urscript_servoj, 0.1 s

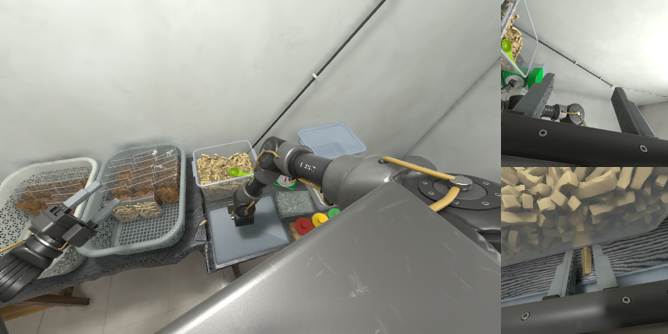R joints 60 8 -142 73 -26 -65 -6, 540 -209 15, 74 -22 -64, -28 -96 0, 22. L joints 10 21 10 115 -66 3 133, 512 166 411, 50 -86 0, 0 0 100, 75. Torso joints 900. Base. Head -30 52. Camera 115 -38 839, 53 -31 -79, -50 -87 0
servoj([1.0504, 0.1352, -2.4766, 1.2657, -0.4458, -1.1309, -0.0963]) # right
rq_move(204) # right
servoj([0.1824, 0.3687, 0.1695, 2.0150, -1.1460, 0.0555, 2.3292]) # left
rq_move(82) # left
set_torso([0.900])
set_base([0.000, 0.000, 0.0000])
set_head([-0.5249, 0.9063])

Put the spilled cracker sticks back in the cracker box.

servoj([1.0480, 0.1349, -2.4788, 1.2652, -0.4439, -1.1325, -0.0955]) # right
rq_move(241) # right
set_base([0.000, 0.000, -0.0001])
